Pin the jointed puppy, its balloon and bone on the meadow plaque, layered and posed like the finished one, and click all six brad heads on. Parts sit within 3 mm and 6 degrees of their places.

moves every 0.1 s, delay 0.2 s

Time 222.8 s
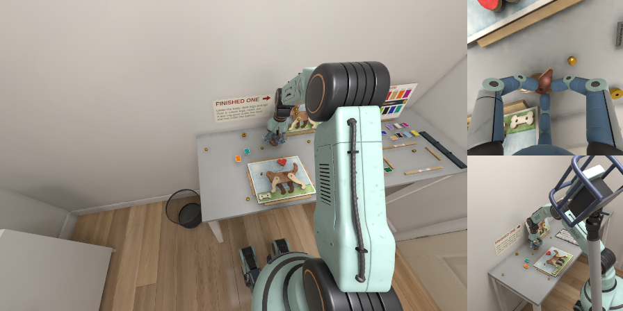C555 R550658386500600500423500564021t500479633i516510632m485508632e549544316

hold
hold
R501503500
R501505500
R500505500
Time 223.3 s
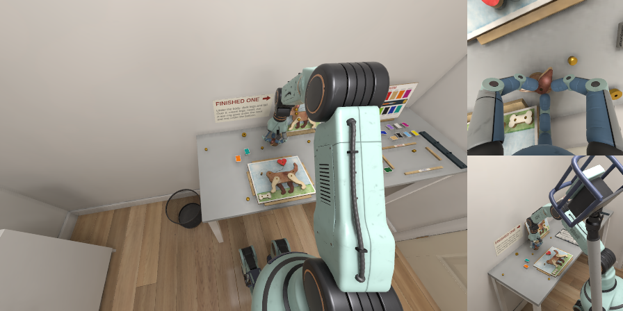C555 R550658387500600500422500563021t500479633i516510632m485508632e549544316

R500504500
R500504500i499497500m500499500
R500504500
R500506500
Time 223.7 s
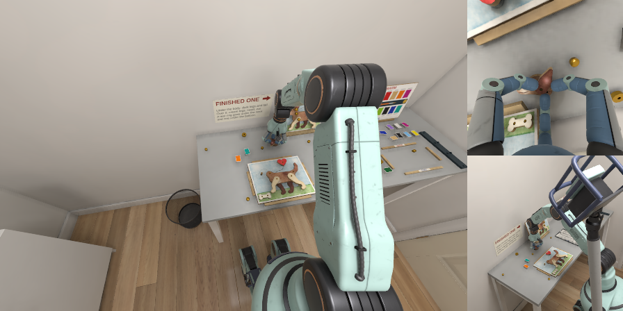C555 R550660387500600500422500563021t500479633i516510632m485508632e549545317

R500507500
R500506500
R500504500
R500502500
